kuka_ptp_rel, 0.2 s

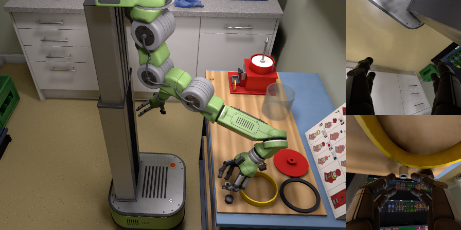R joints 24 2 61 18 30 -137 102, 363 -425 902, -56 -15 -81, 25 -97 0, 32, tips 18 -24 147, 18 24 146, -18 24 147, -18 -24 147. L joints -3 -42 42 26 147 64 -151, -2 256 612, -44 24 -87, -80 -55 25, 126, tips 18 74 147, 18 -74 147, -18 -74 147, -18 74 147. Torso joints 826. Base. Camera 177 -1135 1939, -2 71 -70, 100 4 1

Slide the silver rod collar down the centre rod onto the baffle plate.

R: PTP_REL {A1 0.23, A2 0.01, A3 -1.29, A4 0.47, A5 -1.08, A6 1.52, A7 -0.97}
R: GRIP(32.4)
L: PTP_REL {A1 -0.10, A2 0.02, A3 -0.01, A4 0.01, A5 0.05, A6 0.04, A7 0.03}
